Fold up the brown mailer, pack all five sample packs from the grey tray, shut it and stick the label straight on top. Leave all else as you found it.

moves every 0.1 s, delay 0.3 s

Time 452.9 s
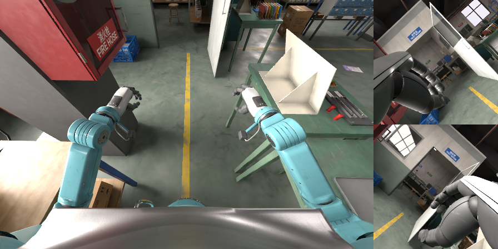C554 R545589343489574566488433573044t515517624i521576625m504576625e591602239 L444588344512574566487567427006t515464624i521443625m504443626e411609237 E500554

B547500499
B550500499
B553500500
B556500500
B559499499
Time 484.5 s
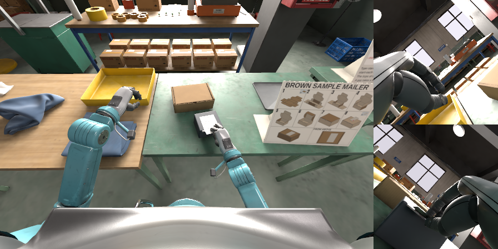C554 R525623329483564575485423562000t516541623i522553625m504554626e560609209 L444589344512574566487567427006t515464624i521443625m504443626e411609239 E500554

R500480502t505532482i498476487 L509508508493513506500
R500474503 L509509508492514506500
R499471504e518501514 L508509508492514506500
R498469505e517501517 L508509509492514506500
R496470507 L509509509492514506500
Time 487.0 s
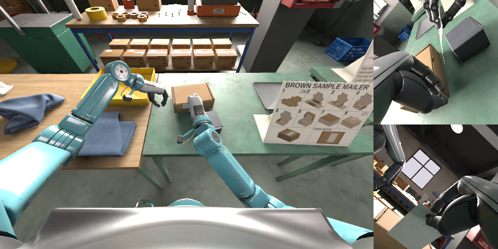C554 R499598349490564576491423564000t515543622i521552625m504551625e555611247 L463608358506600503408507461006t515464624i521443625m504443626e406579289 E500554

B551491505
B556490506
B555490506
B551491505
B543493504
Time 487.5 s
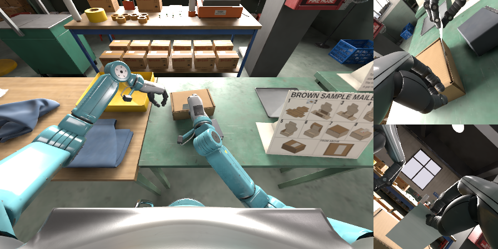C554 R499598349490564576491423564000t515543622i521552625m504551625e555611247 L463608358506600503408507461006t515464624i521443625m504443626e406579289 E500554

B531495503
B517497502
hold
hold
hold
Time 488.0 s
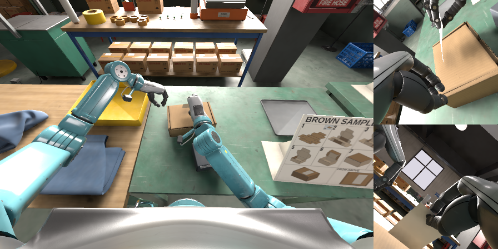C554 R499599349489565576491424564000t515543622i521552625m504551625e555611246 L463608358506600502408507461006t515464624i521443625m504443626e406579288 E500554

hold
hold
hold
hold
R499503510e504497511 L509503501
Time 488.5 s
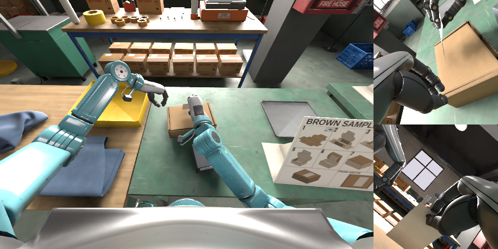C554 R499598349490564576491423564000t515543622i521552625m504551625e555611247 L463608358506600503408507461006t515464624i521443625m504443626e406579289 E500554

R498507518500499500500e508495520 L519506502
R499511512t504530484i498476486e509496514 L523507503
R500512501e509499504 L522507503
R501512492e512500498 L522506502
R502513487e515500496 L520506502
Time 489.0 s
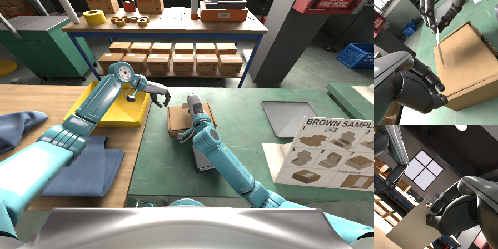C554 R498600353489564576490423563000t515543622i521552625m504551625e556610252 L466610359506600503408507461006t515464624i521443625m504443626e409579290 E500554

R502514486499500500500e515500496 L513504502
R501515487498500500500e510501494 L508502501
R501515489498500500500 L518502502
R501516490 L533504504
R502518492499500500500 L542506506
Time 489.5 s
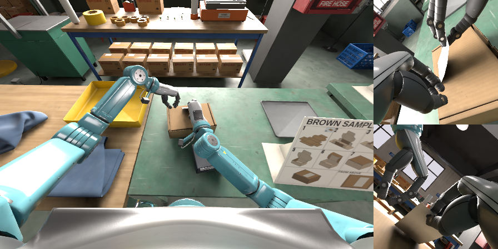C554 R499607349489565576490424564000t515543622i520552625m504551625e563609251 L477613360506600502408506461006t515464624i521443625m504443626e416580292 E500554

R502517494498500500500 L540507505
R501511496 L525512503
L508518501
L500519500
L500515500
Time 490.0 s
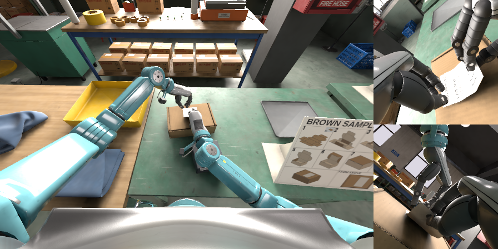C554 R500616344489567574490426566000t515543622i520552625m504551625e564610246 L493615362506600502408506461006t515464624i521443625m504443626e428578295 E500554

L500511499
Lt499499500
hold
hold
Rt502516494i499487494m501492496
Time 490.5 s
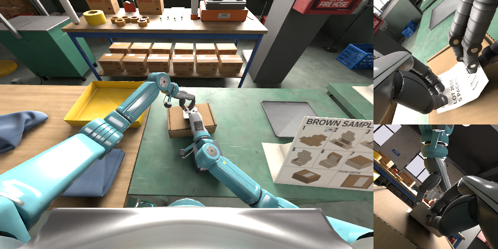C554 R500617344489567574490426566000t515543623i520552625m504551625e564610246 L496621363506600503408507461007t516464624i521443625m504443626e432579295 E500554

Rt499500500i500499500m500499500
Rt500499500i500501500m500501500
R500501501t500499500i501502500m500502500 Lt499499501
Rt500498499i500502499m500502499
Rt500498500i500503500m500503500
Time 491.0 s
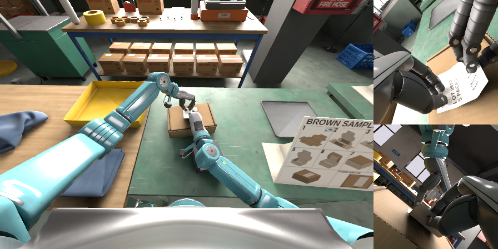C554 R500617344489567573490426566000t515542623i519552625m504552625e564610246 L496621363506600503408507461006t515464624i521443625m504443626e431579295 E500554

Rt501491500i500507500m500508500
Rt501489502i501507501
Rt501489501m500506500
Rt500492501
R501499497i500501500 Lt499499499
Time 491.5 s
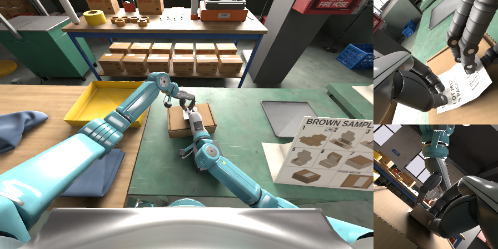C554 R500617344489567573490426566004t515538623i520557625m504556625e564610246 L496620363506600503408507461006t515464625i521443625m504443626e431579295 E500554

R501497489499500500500
R502492484497500499500 Lt499500499
R503487486494499499500t499500500
R502484493489498498500 L497502500500501500500t495505501
R501482502485497497500t499501500 L495490500500504500500t496507502
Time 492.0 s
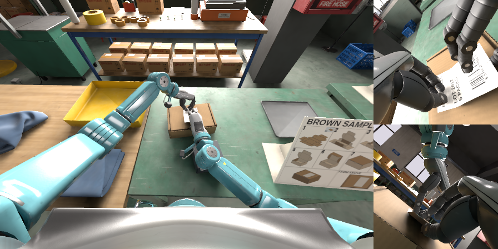C554 R500616342489567573490426567020t516527624i521562625m504562625e565611244 L496621363506600503408507461002t517460623i521443625m504443626e432579295 E500554

R500486511482495497500t499502500e503489537 L488482496500505500500t496507502
R499494518482494496500e502486542 L478483486500504500500t500502501
R499500523483494495500t500502500e499484542 L470492478
R498502524482494496500t500502500 L466498474t502499500
R498503525482495496500e495479541 L469502472t501499500
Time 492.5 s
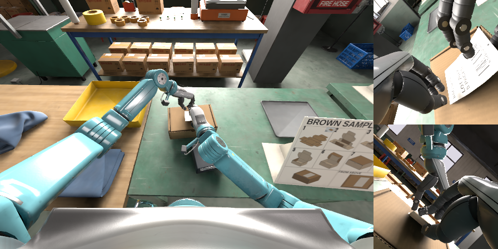C554 R501609340489582556484443580019t515528624i521562625m504562625e567608253 L494617362506600503406507465007t514464624i521443625m504443626e429579295 E500554

R497506527482496496500e495474542 L476508469
R497509529482498495500t500501500e490472540 L485512473
R496510530482500495500e482473536 L492515484
R496508523486500496500 L496515494
R498504511 L499513499
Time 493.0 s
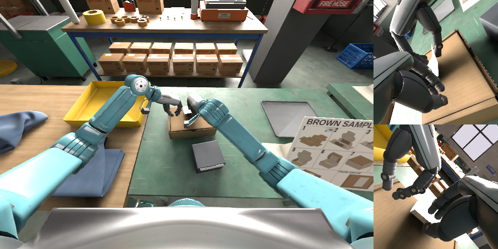C554 R500612352493596526472473592017t515530624i521562625m504562625e565598275 L478616348506600503406507467006t515464625i521443625m504443626e411586285 E500554

L500509499
hold
L499506499t499504501
Lt500505501
Lt500506501
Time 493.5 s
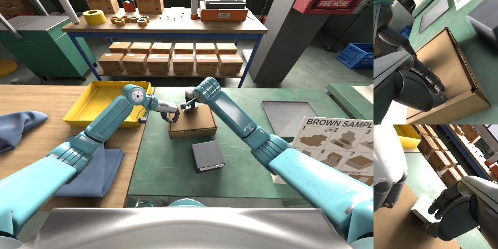C554 R499615360498600506470493595016t515531624i521562625m504562625e558589287 L476622344507600503406507467003t515461624i521443625m504443625e408589281 E500554

Ri500496500m500496500
Lt500507501m500498501
Ri500496500m500495500
Ri500495500m500495500 Lt499507502
Rm500495500 Lt500506501i500499500
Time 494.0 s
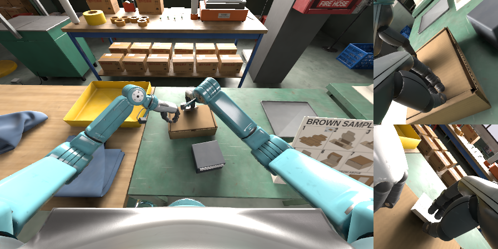C554 R499615360498600507470493595015t515531624i521561625m504562625e558589286 L476622344507600503406507467003t515461623i521443625m504444625e408589281 E500554

Ri500495500m500495500 Lt500499500i500502499m500501500
Ri500495500m500495500 Lt501493498i500505498m500502499
Rt501510498i500495498m501498499 Lt501489497i499508498m500503499
Rt503523491i499487493m501495496 Lt501489496i499506498
Rt504534483i498481488m501492494 Lt501492497i500503499
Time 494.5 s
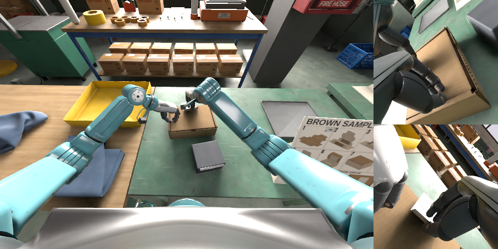C554 R499615360498600507470493595008t515531624i521554625m504554625e559589286 L476622344507600503406507467003t515461623i521443625m504444624e408589281 E500554

Rt504532483i498480488m501490494 Lt501496498i500501499m500500501
Ri498478487m500489494 Lt501499500i500499501m500499501
Rt504529485i498478488 Lt501501500i500498501m500498501
Rm500489494 Lm500497501
Lt500502501i500497501
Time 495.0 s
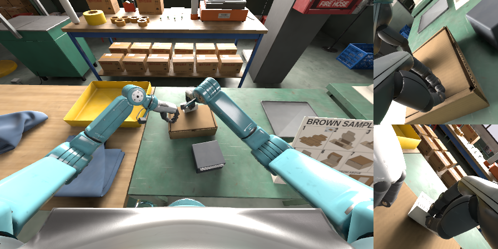C554 R499615360498600507470493595000t516541622i521549623m505551623e559589286 L476622343506600503406507467000t515458622i521447623m504447623e408589281 E500554

Ri499478487 Lt500503501i500496501
Lt500501501i500497501
R500497500504501501500
R501491497510503503500
R501486495515504504500 L500505500t500502500
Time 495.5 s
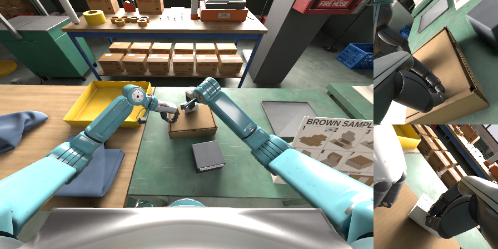C554 R499615360498600507470493595000t516541622i520549624m504550623e559589286 L476622343506600503406507467000t515459623i521446624m504445624e408589281 E500554

R501485495517504505500 Lt500503501i500498501
R500486494517504505500 Lt500504501m500498501
R500488492517504504500 Lt500502501
R500488491517504503500
R500488491517504503500 Lt500503501
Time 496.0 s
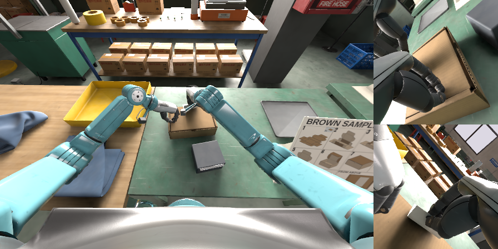C554 R499609359493596527476473593000t516541622i520549624m505550623e562594281 L476622343506600503406507467000t515459623i521446624m504445624e408589281 E500554

R501490492518504503500 Li500497501
R501492492518504503500 Lt500504501
R500492492517503503500e502510479
R500493492517503503500e501509480
R500495494514503502500e499508484 Lt500505501i501496501
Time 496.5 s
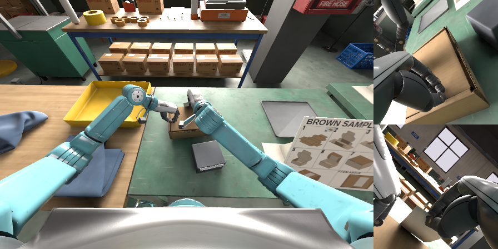C554 R499602356491582557486443581000t516541622i520549624m505550623e564602270 L476622343507600503406507467000t515459623i521446624m504445624e408589281 E500554

R499499497507501501500
R499500500 Lt500504501i500497501
Lt500501500i500499500m500499501
Lt501498500i500501500m500500501
R501502500500498502500 L499499499t501498499
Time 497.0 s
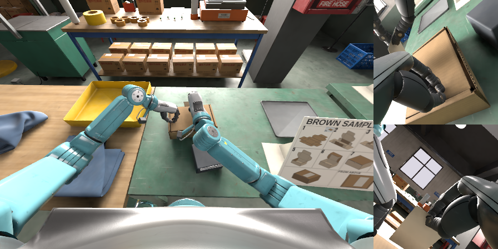C554 R499598353490564576492423564000t516541622i520549624m505550623e564606261 L476622344507600503406507467000t515460623i521445624m504445624e408589281 E500554

R503505498499493506500 L499487497500498500500t501497499i500502499
R503505496499493506500 L497478503500497500500i500502500m500501500
R502502497500496503500 L493477514500498500500t500506502i500497501m500498500
R501501500 L487482526
Rt503529485i498477486 L484484534500499500500
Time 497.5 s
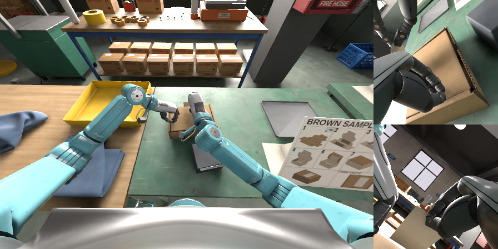C554 R499599352484564575492423564000t516541622i520549624m505550623e567606259 L476620343506600503406507466000t516458622i521446624m504444625e407589280 E500554

L487488528
L494495513500500500500
hold
L500500500
hold
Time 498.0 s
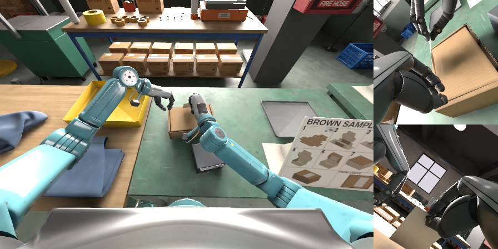C554 R500599352480564574492423564000t516540622i521549624m505550623e570606259 L470610355506600503407507464006t515464624i521443625m504442625e409581288 E500554

R500503500
R499507498500502500500
R500511495
R501512491
R502511488 L504501500
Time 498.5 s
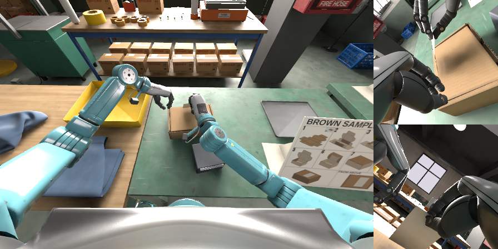C554 R500600352480564574492423564000t516540622i521549624m505550623e570606259 L469610356506600503407507464006t515464624i521443625m504442625e409581289 E500554

R501512487 L512503501
R501513488 L518505501
R501514490 L520506501
R501516491e503501490 L519505501
R501516492 L519505501
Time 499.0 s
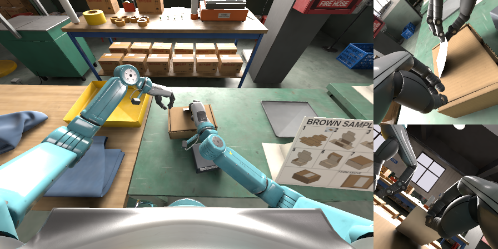C554 R500606347481564575493423564000t516540622i521549624m505550623e569608252 L471610356506600503407507464006t515464624i521443625m504442625e411581289 E500554

R501516493 L515505500
R501517494 L507502500
R500513496
hold
hold
